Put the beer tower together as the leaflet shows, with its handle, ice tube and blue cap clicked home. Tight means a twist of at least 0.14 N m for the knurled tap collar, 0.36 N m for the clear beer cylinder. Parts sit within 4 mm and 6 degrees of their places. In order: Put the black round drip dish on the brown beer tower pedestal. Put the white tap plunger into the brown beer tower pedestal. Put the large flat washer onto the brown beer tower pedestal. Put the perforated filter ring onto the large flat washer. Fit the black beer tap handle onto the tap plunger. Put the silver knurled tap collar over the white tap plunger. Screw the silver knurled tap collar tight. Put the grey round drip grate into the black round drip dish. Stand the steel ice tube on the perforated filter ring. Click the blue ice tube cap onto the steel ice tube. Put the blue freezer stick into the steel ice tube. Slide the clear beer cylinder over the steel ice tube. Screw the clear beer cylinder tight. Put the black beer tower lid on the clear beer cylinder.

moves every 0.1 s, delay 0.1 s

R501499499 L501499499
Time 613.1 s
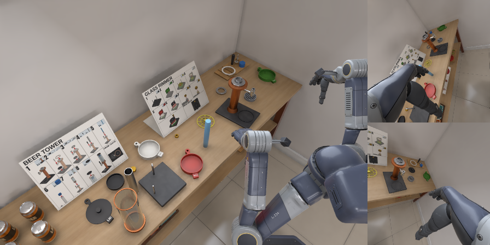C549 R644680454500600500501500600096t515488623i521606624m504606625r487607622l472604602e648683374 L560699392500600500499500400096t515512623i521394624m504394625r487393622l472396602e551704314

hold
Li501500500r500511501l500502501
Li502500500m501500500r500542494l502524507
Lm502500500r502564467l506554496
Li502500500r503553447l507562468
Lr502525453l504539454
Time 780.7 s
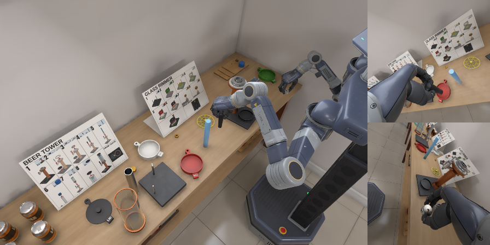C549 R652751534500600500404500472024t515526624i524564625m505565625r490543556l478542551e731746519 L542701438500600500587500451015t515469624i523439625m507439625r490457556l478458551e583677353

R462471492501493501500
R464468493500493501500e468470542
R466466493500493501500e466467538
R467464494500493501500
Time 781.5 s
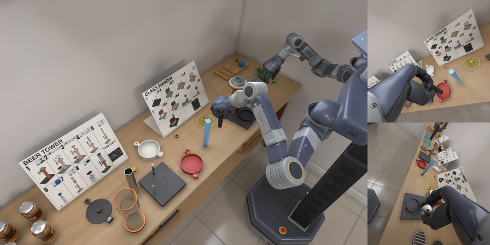C549 R619723528500600500413500451024t515526624i524564625m505565625r490543556l478542551e700720551 L542701438500600500587500451015t515469624i523439625m507439625r490457556l478458551e583677353

R460484486500492501500
R464495485500494501500e468484497
R472504486500495501500i498489497m501489496
R483509490500496501500
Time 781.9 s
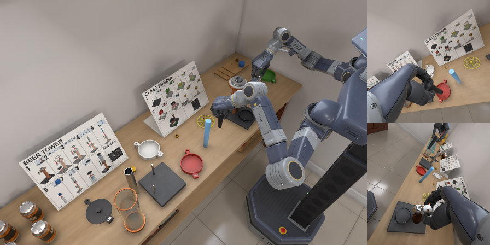C549 R601716523501600500419500441024t515526624i524564625m505565625r490543556l478542551e682709552 L542701438500600500587500451015t515469624i523439625m507439625r490457556l478458551e583677353

R493511495
R498507498501499501500
Lt504468486
hold
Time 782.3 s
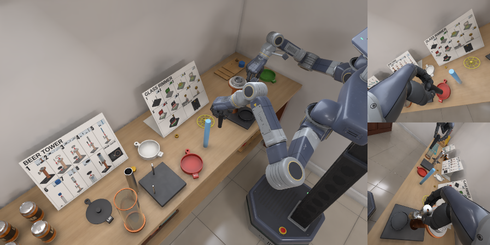C549 R596720520500600500421500438024t515525624i524564625m507565626r490543556l478542551e678710550 L542701438500600500587500451015t515469624i523439625m507439625r490457556l478458551e583677353

R502499500
hold
hold
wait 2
R503499500
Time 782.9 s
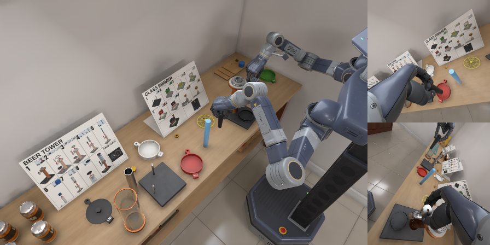C549 R596720520500600500422500438024t515525624i524564625m507565626r490543556l478542551e678710550 L542701438500600500587500451015t516469624i523439625m507439625r490457556l478458551e583677353

hold
hold
hold
R506504499499500501500
R509509499499500502500
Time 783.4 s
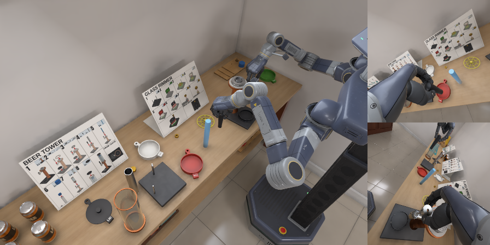C549 R596720520500600500422500438024t515525624i524564625m507565626r490543556l478542551e679710550 L542701438500600500587500451015t516469624i523439625m507439625r490457556l478458551e583677353

R509510500500500503500
R506509500500500502500
R503508500
R502507499
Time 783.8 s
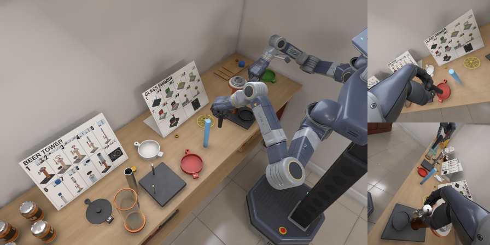C549 R599725519497600500422497438024t515525624i524564625m507565626r490543556l478542551e683715550 L542701438500600500587500451015t516469624i523439625m507439625r490457556l478458551e583677353

Rt503522494i498488496
hold
hold
R501504500500500499500
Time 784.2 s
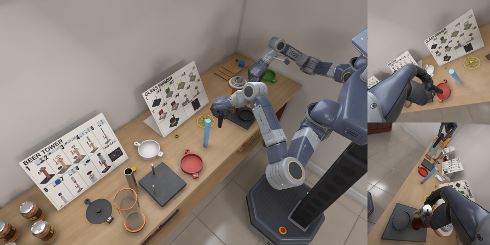C549 R599727519497600500422497438024t516525625i524564625m507565625r490543556l478542551e683717549 L542701438500600500587500451015t516469624i523439625m507439625r490457556l478458551e583677353

R501510501500500498500
R501511501500500498500
R501509500
R502505500
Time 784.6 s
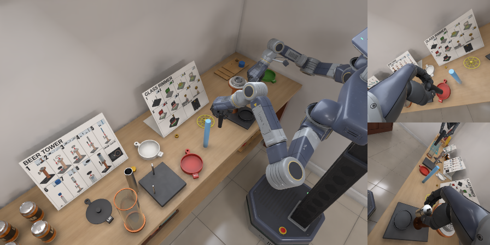C549 R599730519499600500422499438024t516525625i524564625m507564625r490543556l478542551e683718549 L542701438500600500587500451015t516469624i523439625m507439625r490457556l478458551e583677353

R502503500
R502503500500500499500
hold
R501500500500500500500
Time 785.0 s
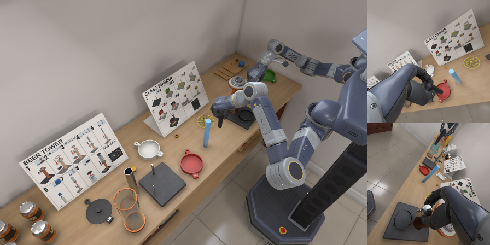C549 R599731519499600500421499438024t516525625i524564625m507564625r490543556l478542551e683718548 L542701438500600500587500451015t516469624i523439625m507439625r490457556l478458551e583677353

hold
hold
hold
R501499500
hold
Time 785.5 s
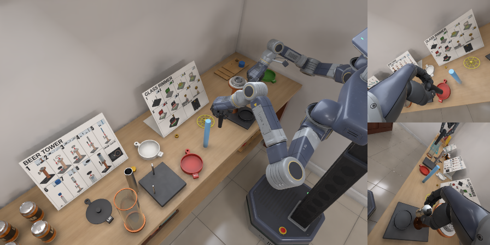C549 R599730519499600500421499438024t516524625i524564625m507564625r490543556l478542551e683718548 L542701438500600500587500451015t516469624i523439625m507439625r490457556l478458551e583677353

hold
Lt502468486m498517491
hold
R502501500500502500500
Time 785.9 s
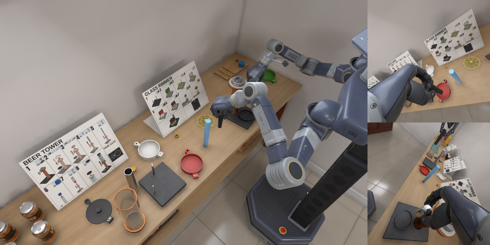C549 R599730519499600500421499438024t516525625i524564625m507564625r490543556l478542551e683718548 L542701438500600500587500451015t516469624i523439625m505439624r490457556l478458551e583677353

R502503500501504499500 Lm501515493
R502504500501515498500
R502503500500531499500t501523494i498490497m499491496
R503503500500541500500
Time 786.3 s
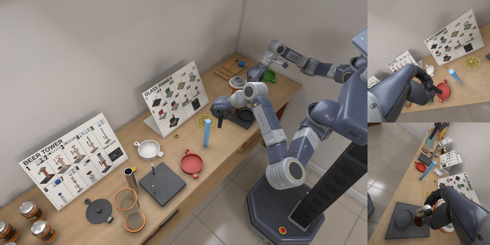C549 R599731519501600500412501453024t515525625i524563625m507564625r490543556l478542551e684718548 L542701438500600500587500451015t515469624i523439625m505439624r490457556l478458551e583677353

R503503500501545500500
R502503500501546499500
R502503500500545499500e484497496
R502503501500545500500
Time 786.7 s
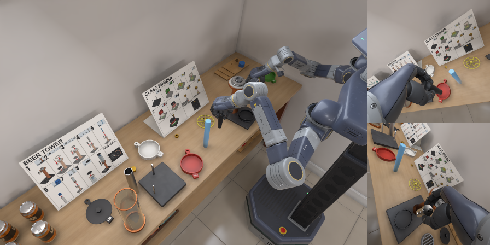C549 R599731519501600500401501517024t514525625i524564625m507565625r490543556l478542551e684721547 L542701438500600500587500451015t515469624i523439625m505439624r490457556l478458551e583677353

R503502501501545500500t503521495
R503500500501535500500t501510498i499495499m500495499
R502501499501519500500t499499500i500499500m500499500
R502501499500505500500t499498500i500501500m500501500e496496500
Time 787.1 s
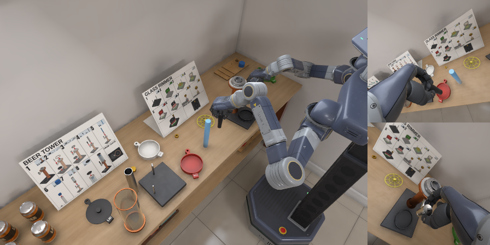C549 R599731519500600500426500567025t515526625i524565626m507566626r490543556l478542551e673719543 L542701438500600500587500451015t515469624i523439625m505439624r490457556l478458551e583676353

R503501500500495499500t500497500i500502500m500502499e504497504
R503501500500482499500t500496499i500503499m500503499
R502500499500467500500t501494500i500507500m500507500r500499502l500499502
R502499500499457500500t501496500i500507500r500497504l500499503 Lt501468486
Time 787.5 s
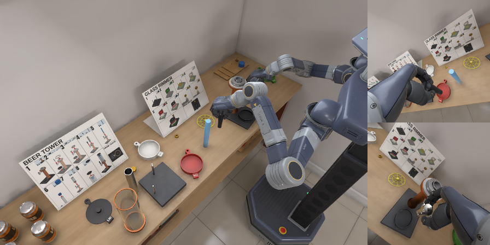C549 R599732519501600500415501553032t514522624i524569625m507569625r490543556l478542551e675719545 L542701438500600500587500451015t515469624i523439625m505439624r490457556l478458551e583676353

R502499501499452500500t501498500i500505500r500498506l501498505
R501499501499451500500i500501500m500501500r500499504l501499503
R501499500499450501500t500501500r500500502l501498504e509495506
R501499500499450501500r500500502
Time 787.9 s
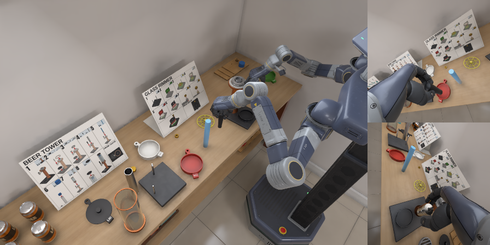C549 R599732519502600501401502484040t515519624i524574625m507574625r490540562l478540556e685720548 L542700438500600500587500451015t514469624i523439625m505439625r490457556l478458551e583677353

R501499501499451500500r500500502l501499503
R501499500499451500500r500500502
R501499500499451501500r500500502
R501499500499450500500r500500502l500500501
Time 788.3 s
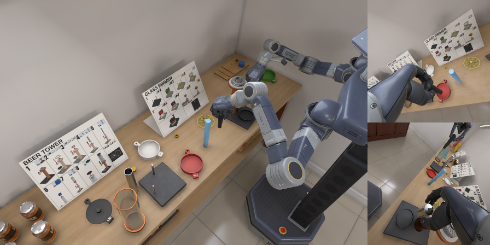C549 R599732519501600501439501421039t515520625i524574625m507574625r490540564l479539559e681716549 L542701438500600500587500451015t514469624i523439625m505439625r490457556l478458551e583677353

R501499500500450500500t500501500i500499500m500499500
R501499499499462501500t500510500i500490500m500491500e472478493
R501499499500481500500t500513500i500488500m500488500
Ri500489500m500488500e497490501
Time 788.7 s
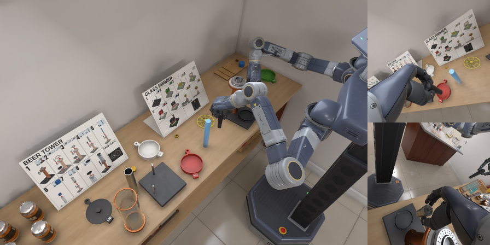C549 R599732519501600500497500400031t515524625i524569626m507570625r490540566l479539560e667707546 L542701438500600500587500451015t514469624i523439625m505439625r490457556l478458551e583677353

R502500500500502500500t500504498i499501499m499502499l500500499
R502500501500517500500t501512496i499499498m499499497r500500497l501500498e515503508
R502501501501535500500t502519493i498495497m499495496l501500497
R502500500501546501500r500500497
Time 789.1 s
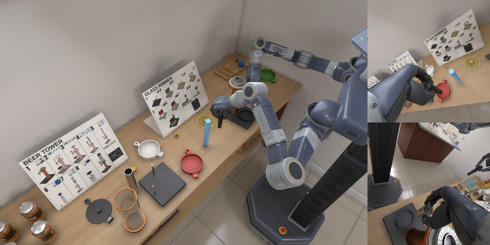C549 R599732519502600501481501402026t514527624i524567625m506568625r490540564l479539559e669705548 L542701438500600500587500451015t514469624i523439625m505439625r490457556l478458551e584677353

R502499499500549501500t503519495i499490498m500491498r500500497l501500497e536518508
R502499499500550501500t503518495r500500497
R501499499500550500500i499489497m500491497l501500498
R501500499500549500500r500500497l500500498
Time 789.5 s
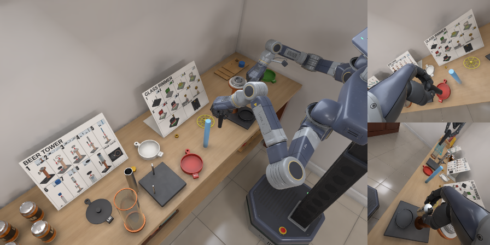C549 R599732519501600500419501441024t514528624i524567625m506567625r490540561l479539555e684713551 L542700438500600500587500451015t514469624i523439625m505439625r490457556l478458551e584677353

R501500500501549500500e507500502
R502499500501550500500r500501497l500500498
R502499500501550500500
R501500500501550500500
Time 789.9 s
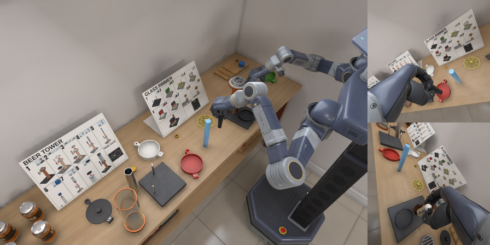C549 R599732519501600500401501512024t514527624i525566625m506567625r490540558l479539553e688714552 L542701438500600500587500451015t514469624i523439625m505439625r490457556l478458551e583677353

R501499500501550500500t504517495i498491497l500501499e464491491
R501499500501538500500t502509498i499496499m500496499
R501499500501520500500t499500500i500501500m500501500l500500501
R502499500501505499500t500499500i500502500m500502500l500499501
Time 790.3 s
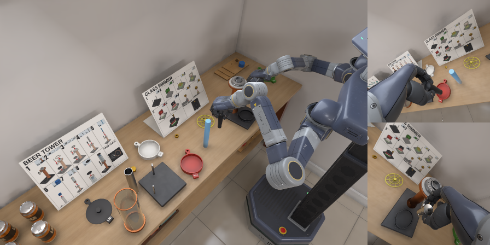C549 R599732519500600500426500567025t514527624i524566625m506567625r490541557l479540552e675711548 L542701438500600500587500451015t514469624i523439625m505439625r490457556l478458551e583677353

R502499501500495499500t500498500i500503500m500503500
R502500501500482499500t501497500i500504500m500503500
R502500500500467500500t501495500i500505500m500505500r500500502l501500502e527503510
R502500500499457500500t501495500m500503500r500500504l501500503
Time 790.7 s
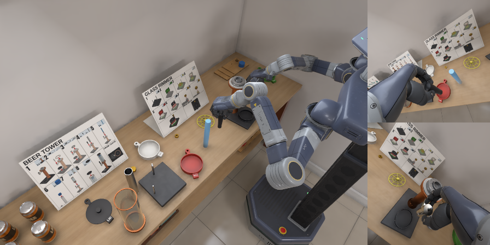C549 R599732519501600500415501553032t514524624i524570625m506571625r490541557l478539553e677712549 L542701438500600500587500451015t514469624i523439625m505439625r490457556l478458551e583676353

R502499501499452500500m500502500r500499503
R502499501499451500500i499501500r500499506
R501500500499451500500r500500504l500500502
R501500500499450500500
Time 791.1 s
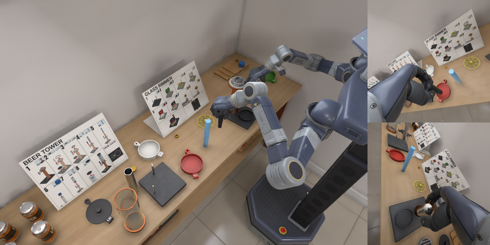C549 R599732519502600501401502484039t515520624i524573625m506573625r490540563l479539556e688713552 L542700438500600500587500451015t514469624i523439625m505439625r490457556l478458551e583677353

R501499500499450501500r500500502l500500502
R501499500499450501500l500500502
R501499500499451500500e470485496
R501499500500451500500
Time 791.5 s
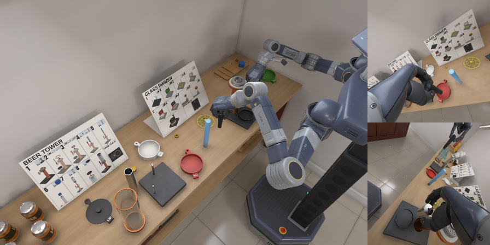C549 R599732519501600500439501421039t515519624i523574625m506573625r491540566l479539558e683712551 L542701438500600500587500451015t514469624i523439625m505439625r490457556l478458551e583677353

R501499500500450500500t500501500l500500501
R501499499499462500500t500509500i500492500m500492500
R501499499500480500500t500512500i500489500m500489500
Rt500511500i500489500m500489500
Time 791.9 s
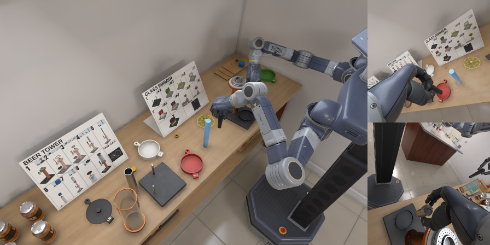C549 R599732519501600500497500400032t515523624i524570625m506570625r491540566l478539560e668704547 L542701438500600500587500451015t514469624i523439625m505439625r490457556l478458551e583677353

R503500500500502500500t500501499i500502500m500502500e502498502
R503500500500517500500t501508497i499500499m500500498r500501499l501501498e515505507
R502500501501536500500t502517495i499497498m500496497r500500497
R502500500501547501500t503519495i499493498m500493497l501501497
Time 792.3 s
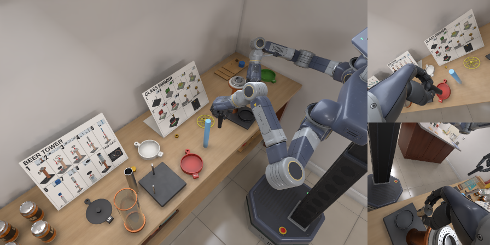C549 R599732519502600501481501402027t514526624i523567625m506568625r491540565l479539559e670704548 L542701438500600500587500451015t514469624i523439625m505439625r490457556l478458551e583677353

R502499499500549501500t503518495i499491498m499490497r500500497e537517509
R502499499500549501500r500500497l500500498
R501500499500550501500i499491498l500500498
R501500500501550501500r500500497l500500498
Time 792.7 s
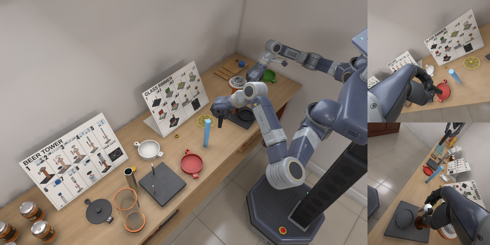C549 R599732519501600500420501441025t514528624i523567625m506567625r491540561l479540556e685711552 L542701438500600500587500451015t514469624i523439625m505439625r490457556l478458551e584677353

R501499500501549500500l500501498e506497503
R501499500500549500500r499500497l500501498
R501500500500550500500
R501500500501550500500r500501498l500501498
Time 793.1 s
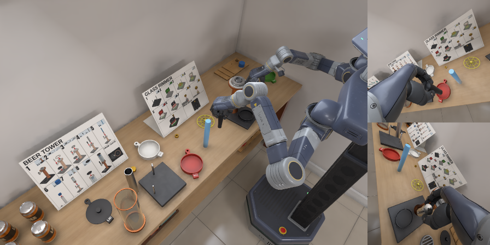C549 R599732519501600500401501511025t515527624i524567625m506567625r490540558l479541553e688712553 L542701438500600500587500451015t514469624i523439625m505439625r490457556l478458551e583677353

R501499500501549500500e463491490
R501499500501537501500
R501499500501517500500r499501499l500500499 Lt503469487i498517493
hold
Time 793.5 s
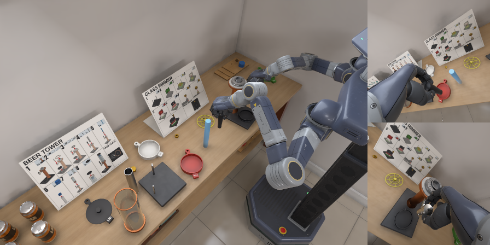C549 R599732519500600500425500566025t515527624i524566625m506566625r491541557l478542552e676709549 L542701438500600500587500451015t514469624i523439625m505439625r490457556l478458551e583677353

R502499500500500500500
Rr500502499
Rt501517495r500501500
R502499500500502500500t500508498i499496499m500496499
R502499500500504500500t500499500i500501500m500501500r500499500
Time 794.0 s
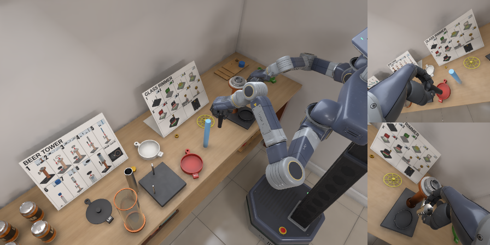C549 R599732519501600500425500567025t515527624i524567625m506566625r490542556l478541551e675709549 L542701438500600500587500451015t514469624i523439625m505439625r490457556l478458551e583677353

R502499500500501500500t500498500i500502500m500502500r500499500
R502499500500494500500t500497500i500503500m500503500
R502500500499481500500t500497500i500504500m500503500
R502500500499467500500t500496500i500504500m500504500r500499502l500499502e529502511
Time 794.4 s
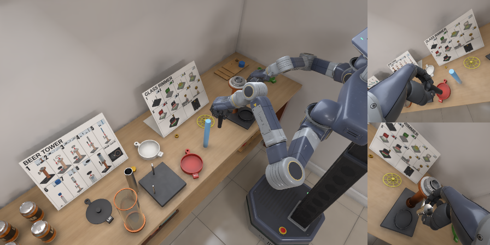C549 R599732519501600501425500566029t515525624i524569625m506569625r490541556l478541551e675709549 L542701438500600500587500451015t514469624i523439625m505439625r490457556l478458551e583677353

R502500501500457500500i500503500r500499504l500499503
R501499501500453500500t500497500i500502500m501503500r500499507l501497504
R501499500499451500500l501499505
R501499500499450500500r500500504
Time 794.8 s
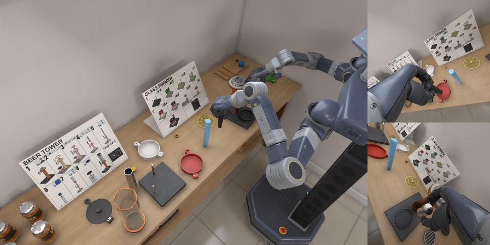C549 R599732519502600501401501512037t515521624i524573625m506573625r490540560l478540554e687711553 L542700438500600500587500451015t514469624i523439625m505439625r490457556l478458551e583677353

R501500500499450500500r500500502l500500503
R501499500499451501500r500500502
R501499500499451501500r500500502l500500502
R501500500499450500500e470487495
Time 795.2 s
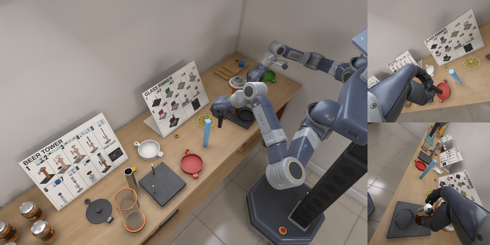C549 R599732519501600501419501441039t515520624i524574625m507574625r490540564l478539558e687711553 L542701438500600500587500451015t514469624i523439625m505439625r490457556l478458551e583677353

R501500499499450500500
R501499499500451500500m500499500
R501499500500462500500t500509500i500491500m500491500
R502499500500480500500t500511500i500489500m500488500
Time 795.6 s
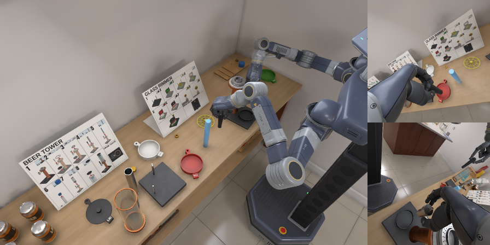C549 R599732519501600500481500402039t515520624i524574625m507574625r490540566l478539559e672705549 L542701438500600500587500451015t514469624i523439625m505439625r490457556l478458551e583677353

Rt500511500i500488500m500488500
R502499500500502500500t501500500i500501500m500501500
R502500501500517500500t502508498i499499499m499498498r500500498l501500499e514504507
R502501501501536500500t503516495i499496498m499495496r500500497l501500497
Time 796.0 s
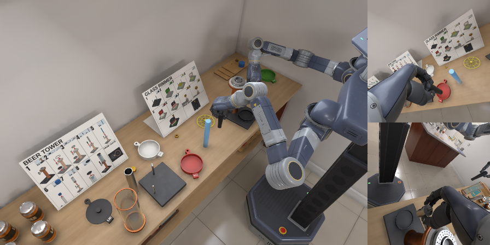C549 R599732519501600500498500400027t514524625i524565626m507566627r490540566l478539559e668703547 L542701438500600500587500451015t514469624i523439625m505439625r490457556l478458551e583677353

R502500500501546500500t503519494i499493497m499492496
R502499500500549501500t502519494i499490497m500489496r500500497e537515509
R502499499500550501500t502518495i498489497r500500497l501500498
R502499499501550501500l501501498
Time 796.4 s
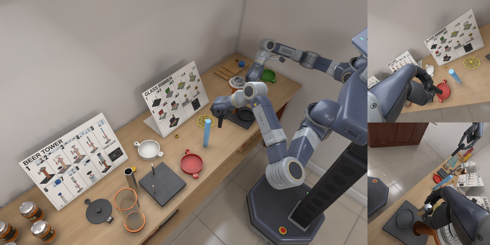C549 R599732520501600500439501421025t515528624i524567625m506567625r490540563l479539557e682709552 L542700438500600500587500451015t514469624i523439625m505439625r490457556l478458551e583677353

R501499500501549501500r500500497l500501498
R501499500500549500500l500500498e506497503
R502499500500550500500r500501497l500500498
R502499500501550500500
